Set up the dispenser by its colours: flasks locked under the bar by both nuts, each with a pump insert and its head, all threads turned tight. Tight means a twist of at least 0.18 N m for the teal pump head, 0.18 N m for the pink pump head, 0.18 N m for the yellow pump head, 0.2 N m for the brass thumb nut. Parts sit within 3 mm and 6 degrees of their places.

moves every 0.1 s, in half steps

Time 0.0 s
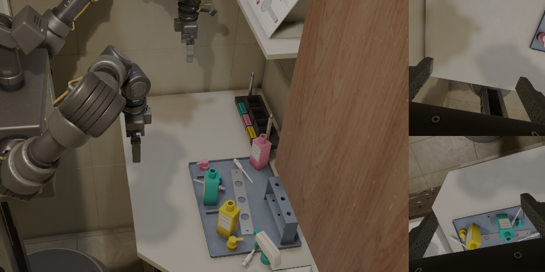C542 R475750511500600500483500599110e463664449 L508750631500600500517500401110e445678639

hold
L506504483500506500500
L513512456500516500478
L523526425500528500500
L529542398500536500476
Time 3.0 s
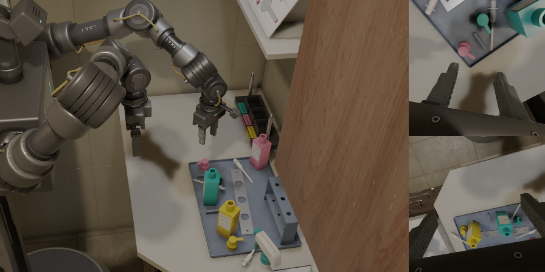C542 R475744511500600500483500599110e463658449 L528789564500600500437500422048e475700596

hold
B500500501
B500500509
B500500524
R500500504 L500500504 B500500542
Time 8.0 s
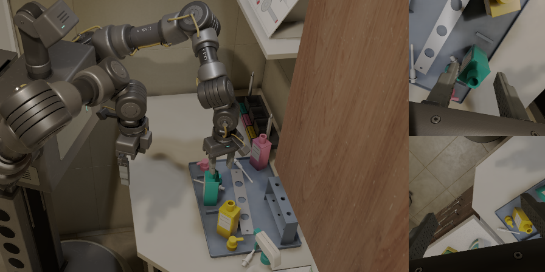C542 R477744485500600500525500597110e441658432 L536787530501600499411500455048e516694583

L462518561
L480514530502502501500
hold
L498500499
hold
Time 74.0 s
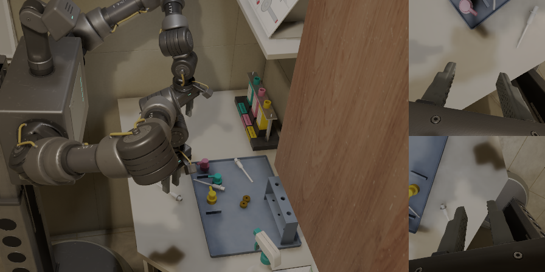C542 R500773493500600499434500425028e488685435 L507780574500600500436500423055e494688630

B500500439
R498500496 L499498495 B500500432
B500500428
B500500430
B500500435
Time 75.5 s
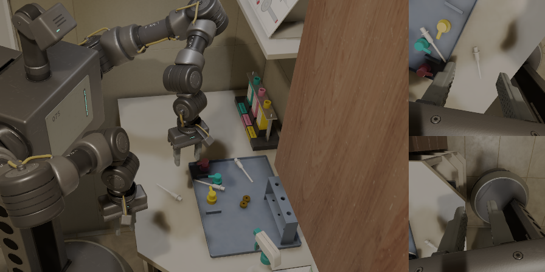C542 R473773457500600500410500456028e440685408 L512780528500600500411500455055e521688586

hold
hold
R500494500 L500494500
R500482500e500482500 L500482500e500482500
R500472500e502470501 L498470499e500470500
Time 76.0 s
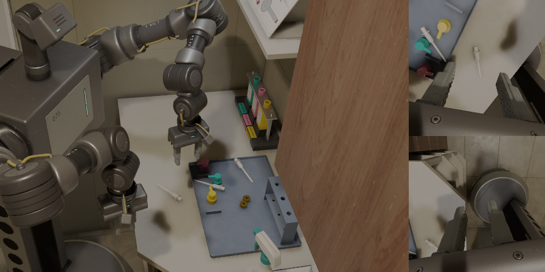C542 R473771457500600500410500456028e440683408 L512778529500600500411500455055e521687586

R499472502e503470499 L497472501e501470498
R497484501e501484498 L499486502
R500494500
hold
hold
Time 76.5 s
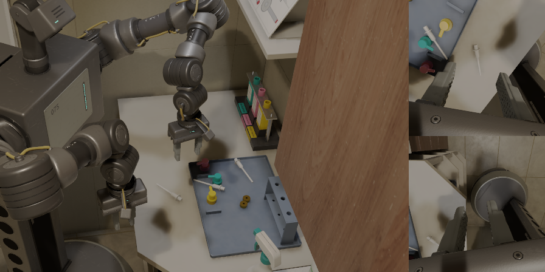C542 R473768457500600500410500456028e440679408 L512775529500600500411500455055e521683586

hold
L522490502500512500500
L549488504500526500496
L578516503500542500500
L600552505500554500494
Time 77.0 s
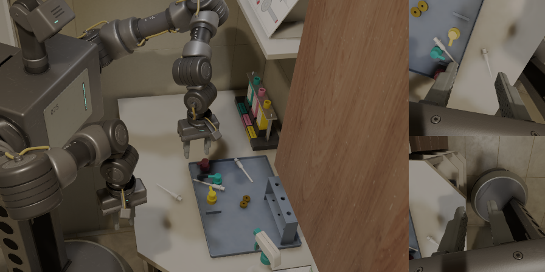C542 R473767457500600500410500456028e440679408 L518773529500600500406500467051e522684587

L607578505500556500500
L606588504498554499500e520554482
L597592503499552497500
L591596504499550497500e521572473
L584602504499546497500e523588474
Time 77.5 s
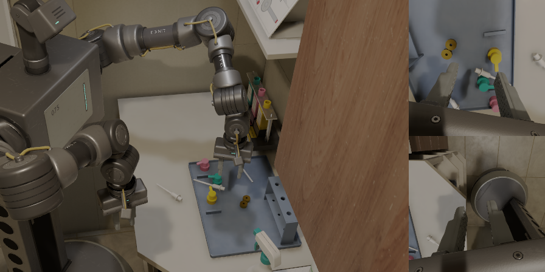C542 R473767457500600500410500456028e440679408 L545795530499600500401499515049e528700582

L578606503498542499497e520598475
L555594503498530499497e514586478
L531574503499516497497e508570484
L512540500499506497497
L501514498499502497497
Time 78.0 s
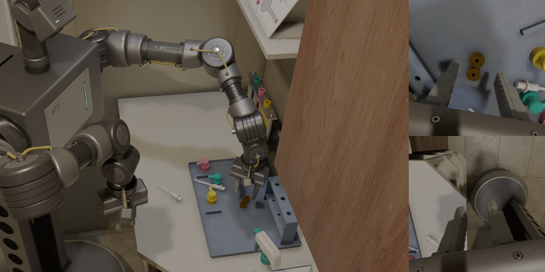C542 R473767457500600500410500456028e440679408 L560818531499600500409500542046e531719577

hold
L498500499500500500500
hold
hold
hold
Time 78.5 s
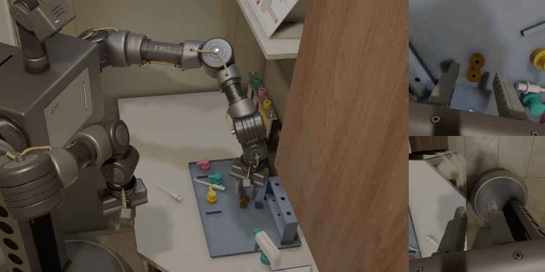C542 R473767457500600500410500456028e440679408 L560819531500600500409500542046e531719577

hold
hold
L500522500
L500546500
L500552500
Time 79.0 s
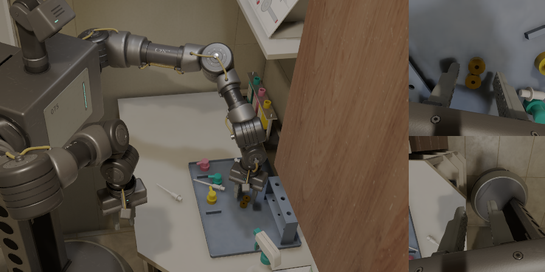C542 R473767457500600500410500456028e440679408 L560825531500600500409500542046e531723576

L502544501
L502534501
L497526501
hold
L500504500
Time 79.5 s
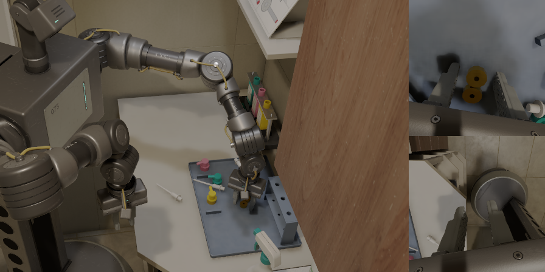C542 R473767457500600500410500456028e440679408 L560831531500600500409500542046e531729575

hold
L500500500500500500460
L499500502500500500460
L499498502500500500460
hold
hold
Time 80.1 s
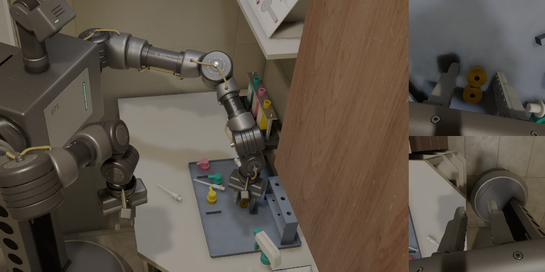C542 R473767457500600500410500456028e440679408 L560831531500600500409500542046e531729575

L500500500
L500500500500500500460
hold
hold
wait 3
L500490500
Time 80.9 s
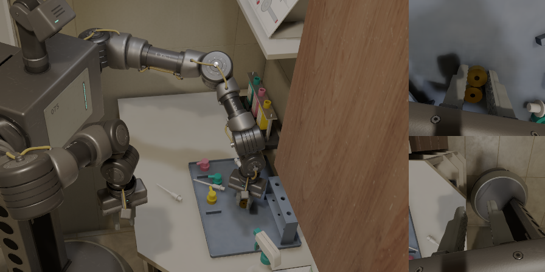C542 R473767457500600500410500456028e440679408 L560831531500600500409500542025e531729575

L500478500
L500466504500498500500
L498456515500494500500
L494442548500484500500
L490434581500472500500
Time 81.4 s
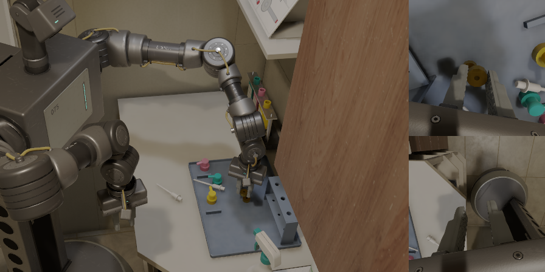C542 R473768456500600500410500456028e440679408 L559820537501600500406501534025e532722582

L489442606500460500500
L490454616501454503500
L492464617501450503500
L494468618500444500500
L496470617500440500500e472482614
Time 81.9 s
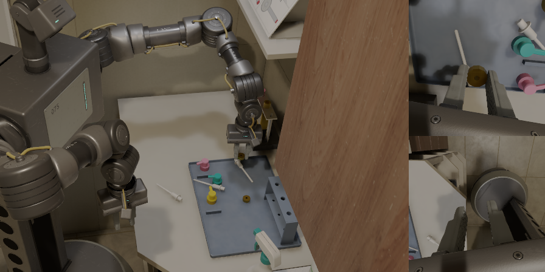C542 R473767457500600500410500456028e440679408 L557809568501600499401501489025e530715614

L497470620502438501500
L500468619502434501500
L503464619500430500500
L506462616500428500500
L508460617502424501500e455482573
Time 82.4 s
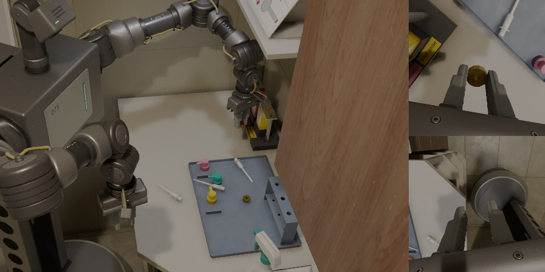C542 R473767457500600500410500456028e440679408 L558799600500600500427500431025e520712641

L512458615502420501500e455474562
L514456612500418500500e460486553
L516458613500414500500e464494548
L519462615502410501500e469488535
L523468615502408501500e476486523
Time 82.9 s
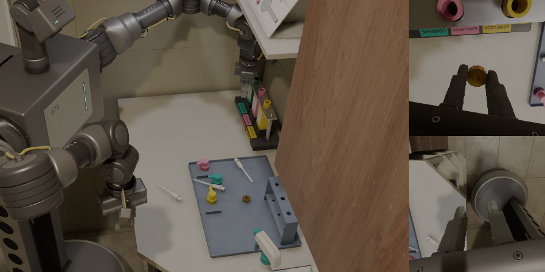C542 R473767457500600500410500456028e440679408 L562789631500600499498499400025e509708655

L528470615503402499500e483494516
L531478615503398499500e495500504
L531488610503398499500e509500489
L532496604503402499500
L533500593503410499500
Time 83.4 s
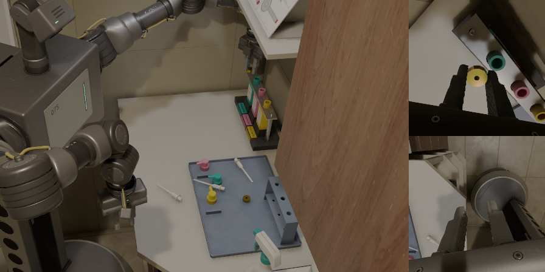C542 R473767457500600500410500456028e440679408 L570785660500600499579500439025e510708654

L527506568503432499500
L519510542503456499500
L510508525501478498500
hold
hold
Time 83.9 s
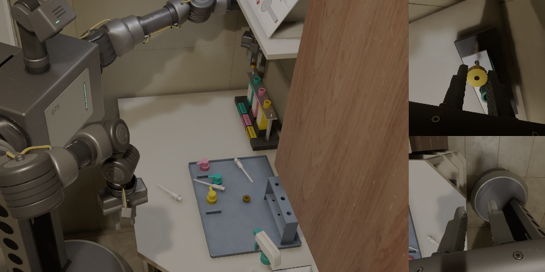C542 R473767457500600500410500456028e440679408 L573787669500600500593500464025e516712647

hold
L500498496
hold
L500504500
L500510500
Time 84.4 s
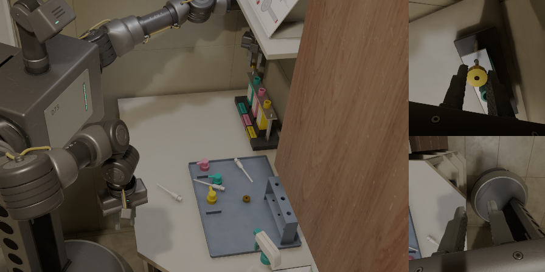C542 R473767457500600500410500456028e440679408 L573787668500600500593500463025e516712647

L501520498
L501528498
L501532498
L500528500
L499524502
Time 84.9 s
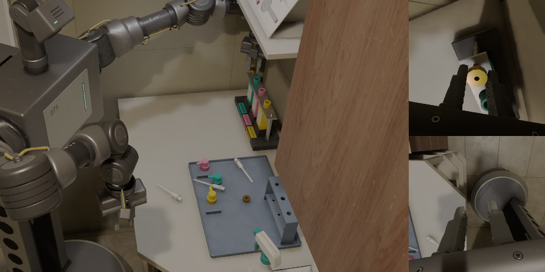C542 R473767456500600500410500456028e440679408 L573792668501600501593499463025e516715648

hold
hold
hold
L501508498499500502500
hold
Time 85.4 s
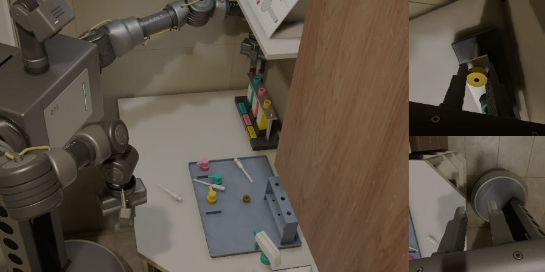C542 R473767457500600500410500456028e440679408 L573794668500600500593500464025e516716648

hold
hold
L502504501499500502509
L502502501
L502500501
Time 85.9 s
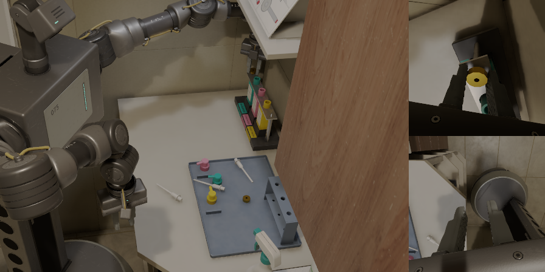C542 R473767457500600500410500456028e440679408 L573794668499600500593501464025e517717646

L502500501
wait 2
L502502501
L502504501
L502506501
L502508501
hold
L502510501
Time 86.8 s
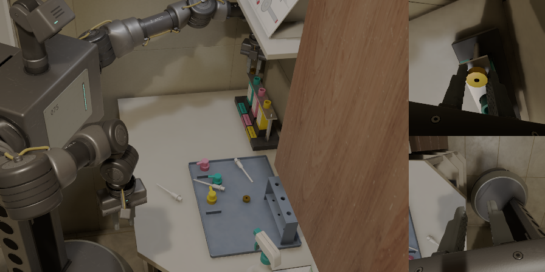C542 R473767457500600500410500456028e440679408 L573794668500600500593500464026e517717646

hold
hold
L503500499501500498509
hold
hold
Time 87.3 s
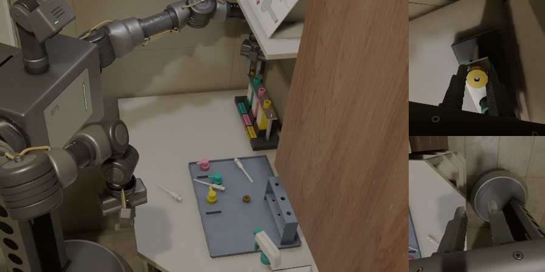C542 R473767457500600500410500456028e440679408 L573795668500600500593500464025e517717647

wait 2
L501500498500500500490
L501502498500508500500
L502502501500546500500
L502502501498588499500e495488504
L502502501500608500500
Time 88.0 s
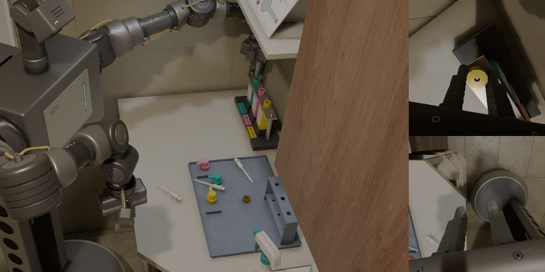C542 R473767457500600500410500456028e440679408 L573795668500600500576500436025e516716648

L503502499500612500500
L503502499499614502500
L503502499500614500500e503504495
L503502499500612500500
L503502499500612500500
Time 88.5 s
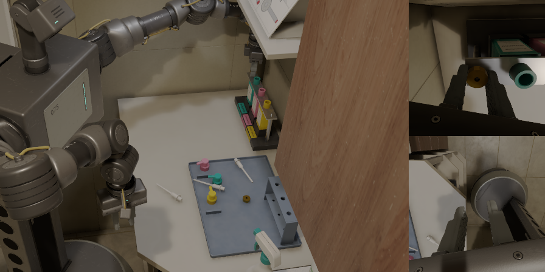C542 R473767457500600500410500456028e440679408 L573795669500600500484500401025e516715648

L504502498500614500500e501500498
L504502498500606500510
L502502497500568500507e502504497
L502502497500526500500
hold
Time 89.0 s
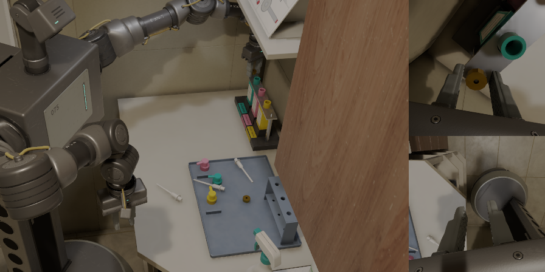C542 R473767457500600500410500456028e440679408 L574796668500600500423500436035e516715648

L499500502500492500500
L497496501500450500500
L498496499500408500500
L500496500500386500500
L500498500500382500500
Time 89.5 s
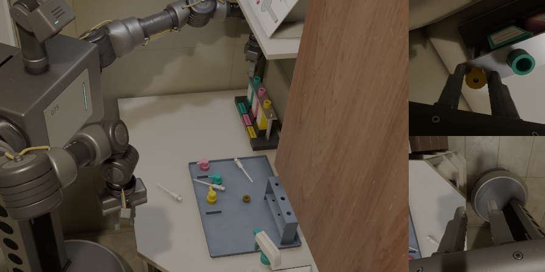C542 R473767457500600500410500456028e440679408 L574795668500600500458500409032e517717647

L500496500500382500500e504506498
L500496500500380500500e503500499
L498496499500382500500e501498498
L498498499500382500500e501502498
L500500500500382500500
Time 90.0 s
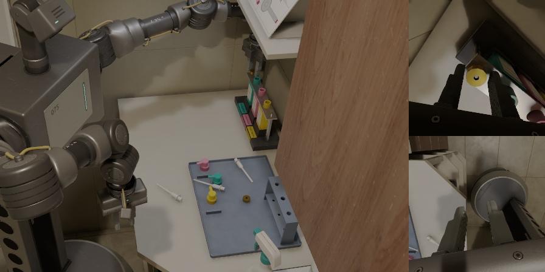C542 R473767457500600500410500456028e440679408 L574794668500600500570500429032e517718646

L500502500500390500468
L500500500500430500500
hold
hold
hold
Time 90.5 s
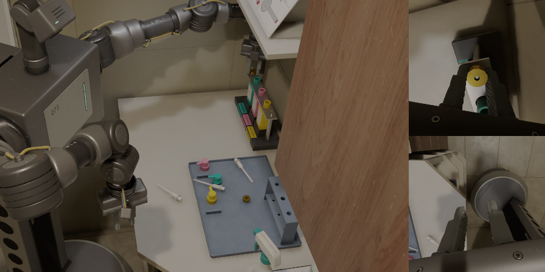C542 R473767457500600500410500456028e440679408 L573795668499600500597501474025e518720645

hold
L502498501500548500500
L502498501500596500500e492482514
L503498499501618498500
L503498499500620500500
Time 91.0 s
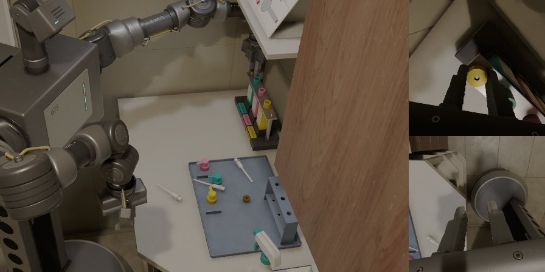C542 R473767457500600500410500456028e440679408 L573795668500600500568500427025e517717647

L503498499498618499500
L503498499498618499500
L503498499500620500500
L503498499500618500500e498496503
L503498499498618499500
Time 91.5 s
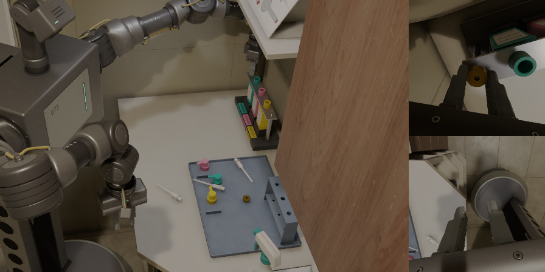C542 R473767457500600500410500456028e440679408 L573795669500600500457500410025e516714648

L502498497500610500510e500500500
L502498497500570500507
L502498497498526499500
hold
L498500499500492500500
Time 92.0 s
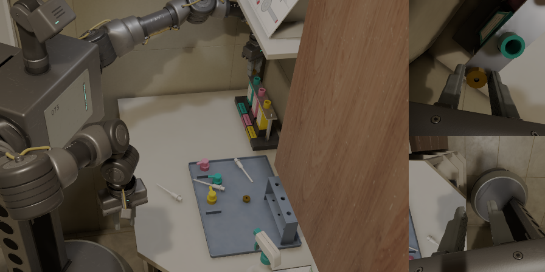C542 R473767457500600500410500456028e440679408 L574795668500600500424500435032e516714648

L500500500500452500500
L500500500500408500500
L499500502500386500500
L499500502500380500500
L498500499500382500500e503508495
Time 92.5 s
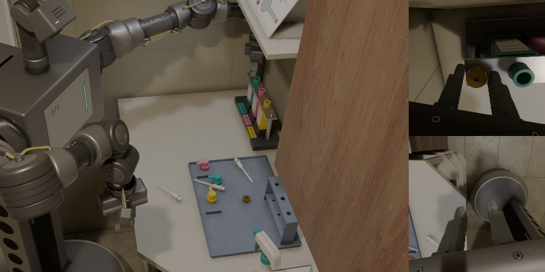C542 R473767457500600500410500456028e440679408 L574795668500600500502500400032e517718647

L498500499500380500500e500500496
L500498500500382500500e502500497
L500500500500382500500e501502498
L500500500500382500500
L500498500500388500468
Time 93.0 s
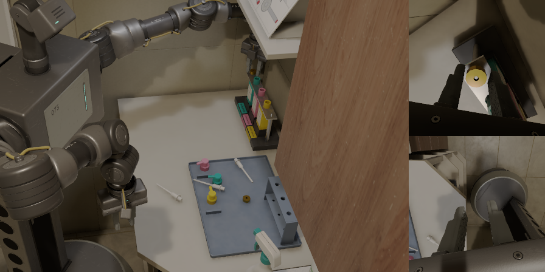C542 R473767457500600500410500456028e440679408 L574795668500600500589500455032e518719646

L498498499500430500500
L498500499500474500500
hold
L501500498500510500500
L501500498500550500500
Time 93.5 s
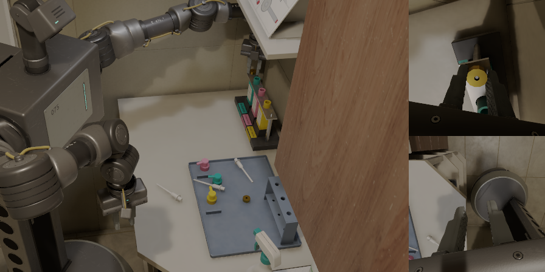C542 R473767457500600500410500456028e440679408 L574794668500600500596500473025e518719645

L501500498500592500500e491484511
L501500498500616500500
L501500498500620500500
L501500498500618500500
L501500498500620500500
